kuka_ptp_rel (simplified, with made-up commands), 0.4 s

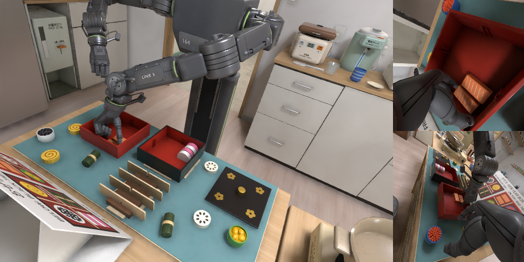R joints 109 95 -128 135 85 -41 -16, 351 -267 872, 0 0 -100, 60 80 0, 35, tips 13 7 104, 13 73 105, 5 37 62, -8 34 56, -18 33 50. L joints 86 -1 -118 75 75 -49 -13, 513 -74 769, 33 44 -83, -2 89 46, 41, tips 12 -3 105, 12 -76 105, 5 -37 62, -8 -34 55, -18 -33 50. Torso joints 678. Base. Camera 927 381 1281, -75 -31 -59, -48 86 17

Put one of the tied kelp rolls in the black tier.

R: PTP_REL {A1 -0.01, A2 0.03, A3 0.00, A4 -0.02, A5 0.04, A6 0.01, A7 -0.07}
R: GRIP(35.3)
L: PTP_REL {A1 0.44, A2 0.03, A3 0.30, A4 0.51, A5 0.14, A6 -0.45, A7 0.23}
L: GRIP(43.6)
L: SET_thumb({thumb_x 0.0, thumb_y 2.1, thumb_z 0.0})
L: SET_index({index_x 0.0, index_y -2.1, index_z 0.0})
